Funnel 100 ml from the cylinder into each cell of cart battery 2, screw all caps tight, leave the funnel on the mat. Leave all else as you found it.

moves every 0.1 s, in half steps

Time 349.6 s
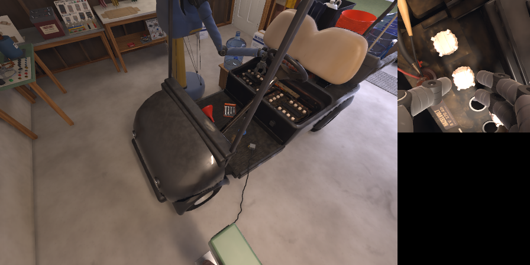C554 R689823709500600500400500498036t500470676i515529678m485528678e568757737

Rt500504500i500495500m500496500
Rm500495500
Rt500504500i500495500m500495500
Rt500504500i500494500m500495500
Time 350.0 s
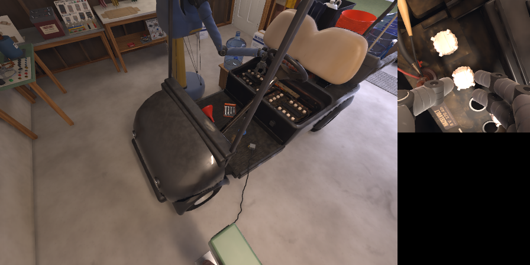C554 R689823709500600500400500498028t500474676i515524678m485524678e568757737

Rt500505500i500498500m500495500
Rt500509497i500493497m500494498
Rt500518493i500485494m500487495
Rt500525488i500479491m500483492
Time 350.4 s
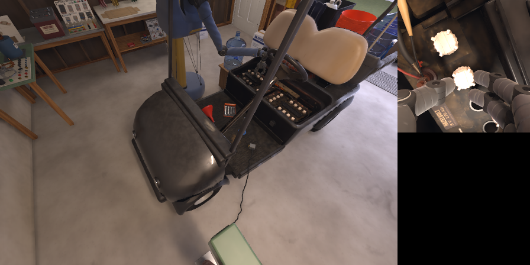C554 R689823709500600500400500498021t500476676i515523678m485517676e569757737

Rt500524489i500479492
Rt500525489i500477491m500491496
Rt500524490m500496500
hold
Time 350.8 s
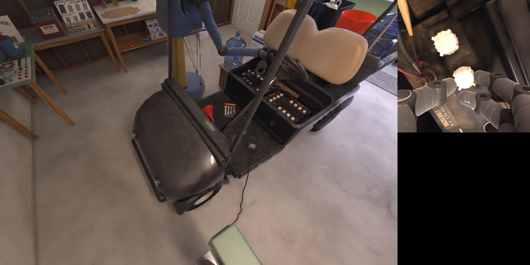C554 R689823709500600500400500498012t500478675i515523678m485503670e569757737

R496494499500506500500m500500501
R498494500500530500500t500522491i500478492m500501501
R500494500500554500500t500520492i500479493m500503501
R502494498500566500500t500519493i500481494
